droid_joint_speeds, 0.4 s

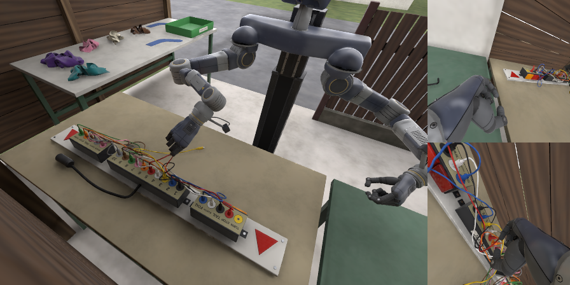R joints 36 81 -85 91 31 -85 35, 606 -219 937, 14 -52 -84, 98 16 6, 11, tips 17 28 106, 17 66 108, 6 43 74, -10 40 67, -21 39 59. L joints 105 69 -87 79 130 -71 -14, 394 428 921, 8 -82 -57, -100 -9 0, 11, tips 17 -29 107, 17 -66 108, 7 -43 74, -10 -40 66, -21 -39 59. Torso joints 513. Base. Camera 996 136 1482, -64 -32 -70, -50 87 6

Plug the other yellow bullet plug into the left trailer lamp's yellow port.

[0.89, -0.32, 0.22, 0.48, 0.95, 0.62, -0.78, 0.88, 0.000, 0.000, 0.000, 0.000, 0.000, 0.000, 0.000, 0.000, 0.000, 0.000, 0.000, 0.000, 0.000, 0.000, 0.000, 0.00, 0.00, 0.00, 0.00, 0.00, 0.00, 0.00, 0.89, 0.000, 0.000, 0.000, 0.000, 0.000, 0.000, 0.000, 0.000, 0.000, 0.000, 0.000, 0.000, 0.000, 0.000, 0.000, -0.003, 0.000, 0.000, 0.000]
